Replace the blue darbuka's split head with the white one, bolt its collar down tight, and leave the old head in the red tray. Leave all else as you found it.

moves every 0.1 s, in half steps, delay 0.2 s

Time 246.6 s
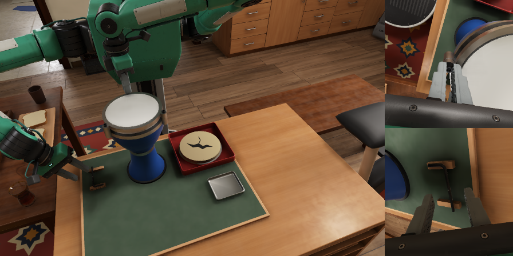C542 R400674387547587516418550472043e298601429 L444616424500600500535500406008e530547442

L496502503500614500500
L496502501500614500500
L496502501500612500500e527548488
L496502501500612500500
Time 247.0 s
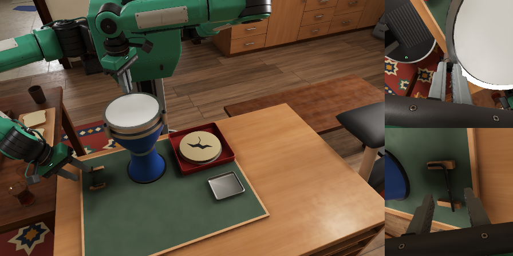C542 R400674387547587516418550472043e298600429 L444616424499600500454500411008e532558436

L496502501500614500500
L496502501500614500500e523542493
L496502501500614500500
L496502501500610500500
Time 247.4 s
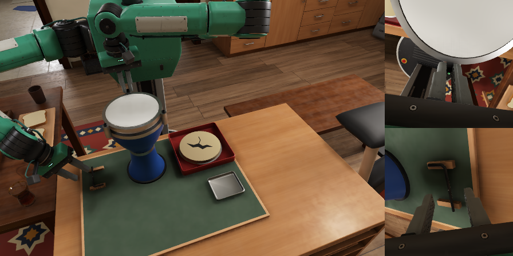C542 R400674387547587516418550472043e298601429 L444616424500600500407500464008e532567432

L496502501500598500500
L494502501500576500510
L494502501500520500509e525508506
L494502501500460500500
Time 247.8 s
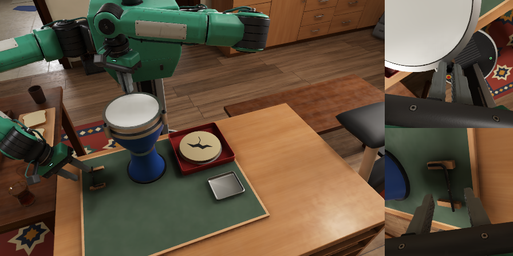C542 R400674387547587516418550472043e298601429 L444616424500600500410500543008e531575429

L496500501500416500500
L498502500500396500500e531472522
L498502502500388500500
L498500502500386500500
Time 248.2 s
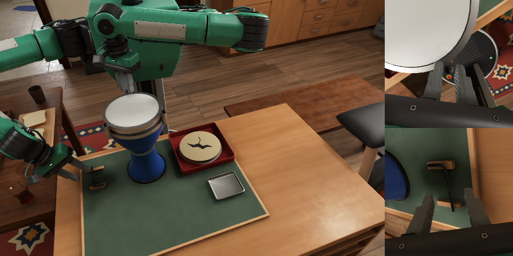C542 R399674387547587516418550472043e298600429 L444616424501600501410500544017e531573429

L496500501500386500500e528462526
L496500501500386500500
L496500501500386500500
L498502500500386498500e524462529
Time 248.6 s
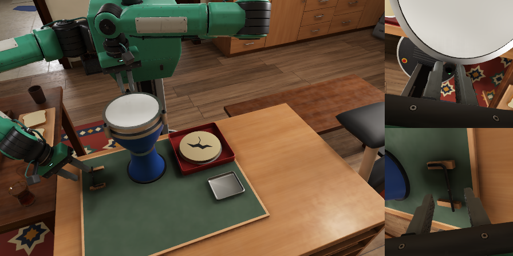C542 R400674387547587516418550472043e298600429 L444616424500600501411500455017e532565433

L498502500500386498500
L496500503500388500500
L496500503500388500500e519456536
L498502500500386500500
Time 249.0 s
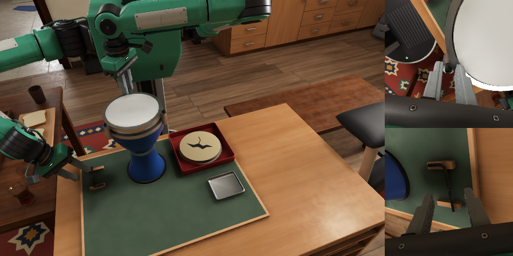C542 R400674387547587516418550472043e298600429 L444616424500600500474500404017e531555437

L498500500500386498500
L498500500500386498500
L498500500500386498500e506452542
L496502501498388500500
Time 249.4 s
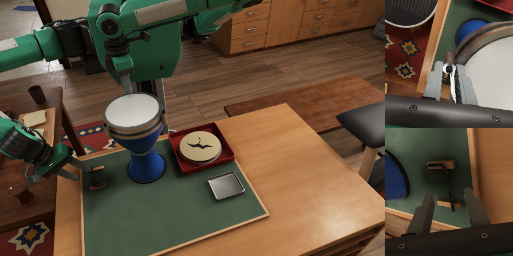C542 R400674387547587516418550472043e298601429 L444616424500600500553500415017e529546443

L496502501498388500500
L498502502500386500500e497450547
L498500500500386498500
L498500500500388498500
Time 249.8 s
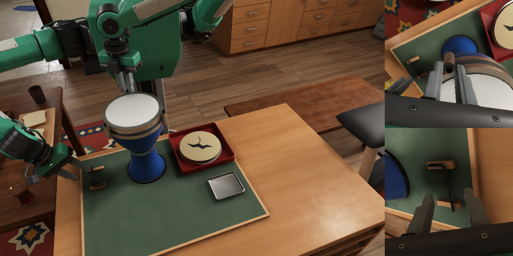C542 R400674387547587516418550472043e298601429 L444616424500600499598500482017e525535450

L496500501500388500500
L498500500500386500500
L498500502500386498500
L498500502500390498500e470456557
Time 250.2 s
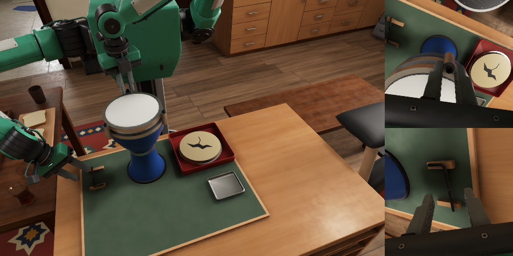C542 R399674387547587516418550472043e298601429 L444616424500600500580500560017e517525459

L496502501500404500500
L496502501500424500500
L498500500500456500500
hold
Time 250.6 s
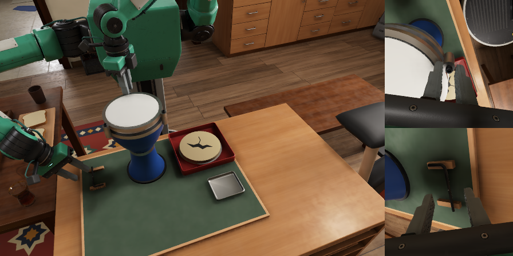C542 R399674387547587516418550472043e298600429 L444616424500600500513500599017e507516469

hold
L498502500
hold
hold
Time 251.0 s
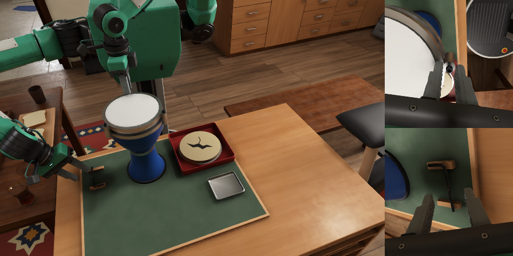C542 R400674387547587516418550472043e298600429 L444616424500600500494500600017e504514471

L496502503
L496502503500504500483
L496500503500524500500
L496500501498552500500
L496500503498582500500
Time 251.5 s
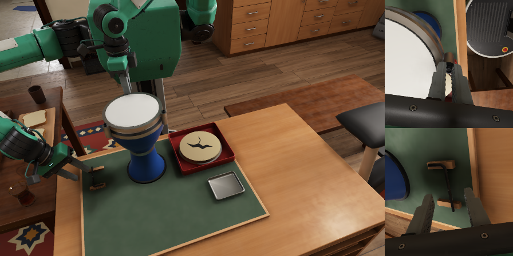C542 R400674387547587516418550472043e298600429 L444616424500600500497500600009e504514471

L496500503500602500500
L496500503502612500500
L496500503500614500500
L496500501500612502500
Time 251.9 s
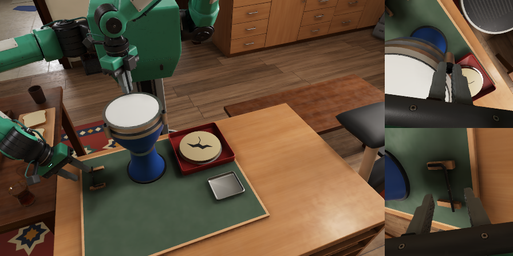C542 R400674387547587516418550472043e298600429 L444616424500600500556500583008e512519464

L496500501500612502500e566552464
L496500501500614500500
L496500503500614500500
L496500503500612500500
